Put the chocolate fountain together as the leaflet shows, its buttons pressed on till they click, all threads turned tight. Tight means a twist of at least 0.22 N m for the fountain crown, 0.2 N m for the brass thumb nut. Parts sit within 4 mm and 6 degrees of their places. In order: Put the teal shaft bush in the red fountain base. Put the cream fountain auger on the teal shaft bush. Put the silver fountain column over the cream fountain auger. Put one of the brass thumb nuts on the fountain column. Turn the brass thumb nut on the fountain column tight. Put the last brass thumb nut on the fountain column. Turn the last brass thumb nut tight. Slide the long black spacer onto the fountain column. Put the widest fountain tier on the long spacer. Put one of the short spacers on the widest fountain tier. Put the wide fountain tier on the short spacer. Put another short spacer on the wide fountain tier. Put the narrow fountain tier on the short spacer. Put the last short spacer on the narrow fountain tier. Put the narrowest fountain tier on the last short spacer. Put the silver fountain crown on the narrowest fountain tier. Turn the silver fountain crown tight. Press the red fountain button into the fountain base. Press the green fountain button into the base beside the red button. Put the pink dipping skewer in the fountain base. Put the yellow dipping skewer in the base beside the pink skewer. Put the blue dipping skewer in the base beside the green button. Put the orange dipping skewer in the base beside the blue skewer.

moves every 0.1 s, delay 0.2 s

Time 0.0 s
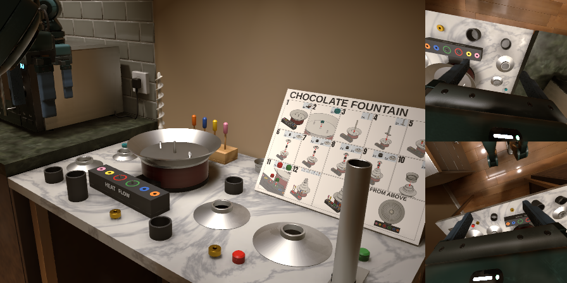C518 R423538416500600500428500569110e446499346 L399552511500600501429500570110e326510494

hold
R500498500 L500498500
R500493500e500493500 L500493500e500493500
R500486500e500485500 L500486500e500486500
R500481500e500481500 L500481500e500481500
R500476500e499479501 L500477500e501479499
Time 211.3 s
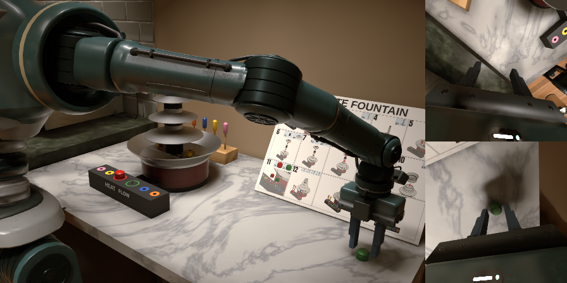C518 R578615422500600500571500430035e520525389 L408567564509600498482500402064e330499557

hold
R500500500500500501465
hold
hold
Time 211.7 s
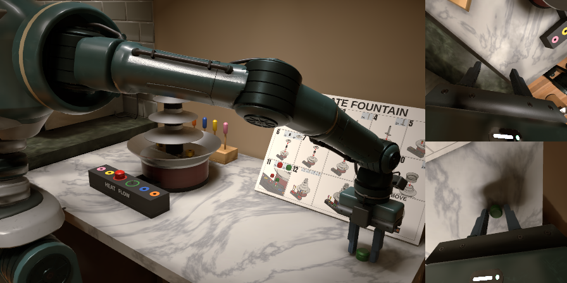C518 R578616422500600500571500430035e520525389 L408567564509600498482500402064e330499557

hold
hold
hold
hold
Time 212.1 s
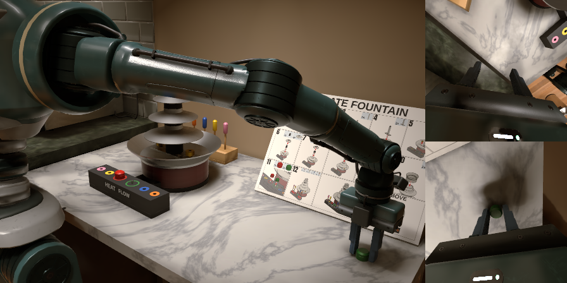C518 R578616422499600500571501430026e520525390 L408567564509600498482500402064e330499557

hold
R499498500
R495487502
R489476504500501499500
R475475510500504499500
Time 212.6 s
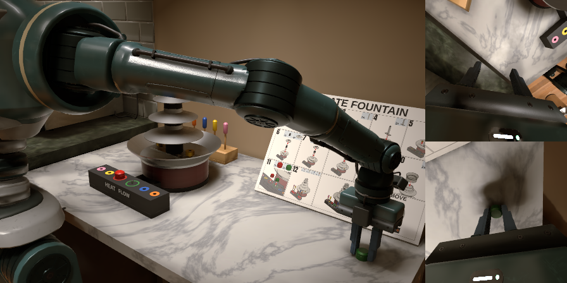C518 R578615422499600500571500430025e520524388 L409567564509600498482500402064e330499557

R461480516500506500500
R455484519500507500500
R454487520500507500500
R453490521500507501500
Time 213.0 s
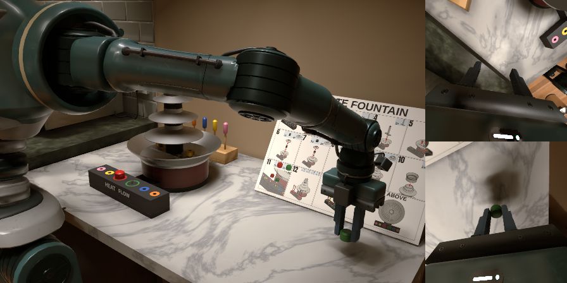C518 R565605428501600500567500425025e515519377 L408567564509600498482500402064e330499557

R452492521500507501500
R453494521500506501500
R453495521500506500500
R452495522500506500500
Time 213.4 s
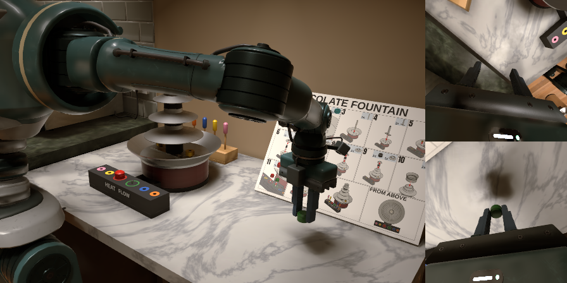C518 R547601436501600500559500420025e513519373 L408567564509600498482500402064e330499557

R452495522500506501500e505497509 Le500501500
R452496521500506501500
R452496520500505500500
R452496519500505500500
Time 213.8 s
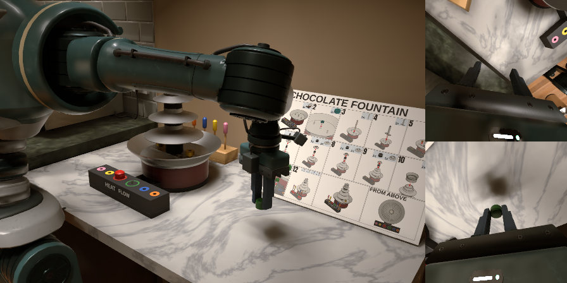C518 R523598447501600500551500414025e515518376 L408567564509600498481500402064e330500557

R452496520501505500500
R453496520501504500500e512500532
R453496520500504501500e513498538
R452496520500504501500
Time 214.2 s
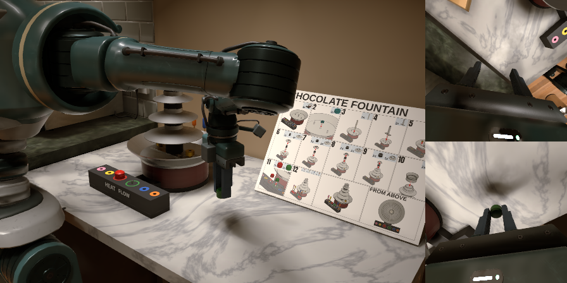C518 R501596455501600500545500411025e520519388 L408567564509600498481500402064e330500557

R452497520500503500500
R452498521500504500500
R453498522501504500500
R453499524501505500500e495506564
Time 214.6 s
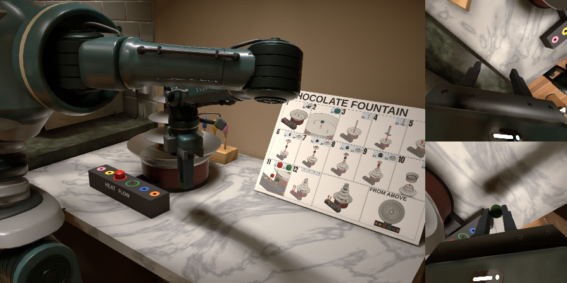C518 R480595464501600500540499409025e524520410 L408566564509600498482500402064e330500557

R455500526500506501500
R458502528500506501500
R463505528500506501500
R474509521500505501500
